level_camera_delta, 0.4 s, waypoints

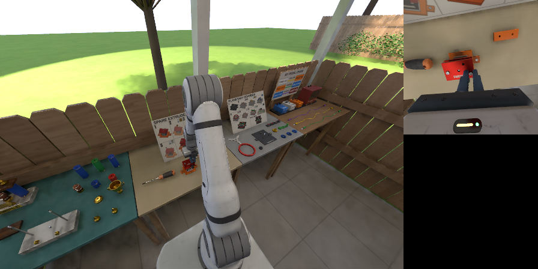R -56 682 547, 1 100 0, 91 0 42, 9. Base. Camera 768, 0 65 76, 100 0 0

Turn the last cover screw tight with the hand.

R500496499500500500514 B500500500
